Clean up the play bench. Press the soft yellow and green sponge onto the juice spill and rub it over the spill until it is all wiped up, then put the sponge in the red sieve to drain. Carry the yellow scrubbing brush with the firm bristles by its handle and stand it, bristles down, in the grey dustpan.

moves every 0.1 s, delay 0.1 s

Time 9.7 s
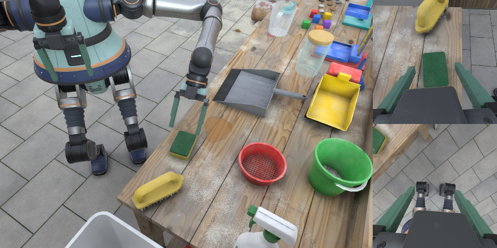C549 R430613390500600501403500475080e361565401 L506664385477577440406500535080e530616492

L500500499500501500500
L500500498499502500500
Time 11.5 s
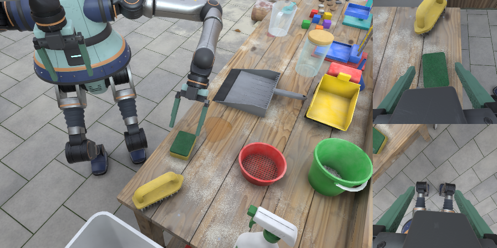C549 R430613390500600501403500475080e361565401 L506664385476577441407499537080e530616491

hold
L500500500500501500500
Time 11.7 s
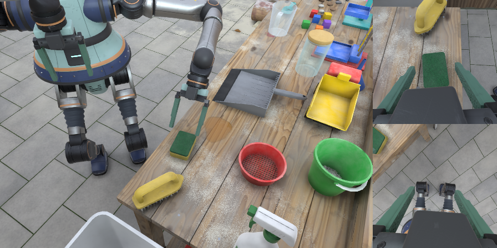C549 R430613390500600501403500475080e361565401 L505664385476577441407500537080e530616491

hold
hold
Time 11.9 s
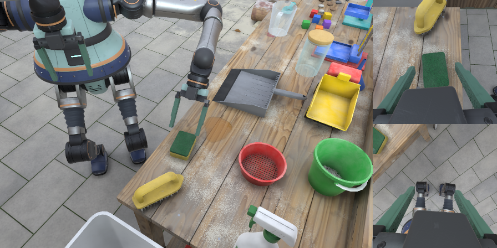C549 R430613390500600501403500475080e361565401 L506664385475577441408500538080e530616491

L499505498500500499500
L499512495499499499500
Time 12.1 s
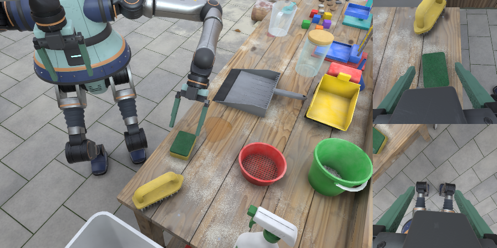C549 R430613390500600501403500475080e361565401 L506664385475577441408500538080e530616491

L498521491499497500500
L497527490500497500500
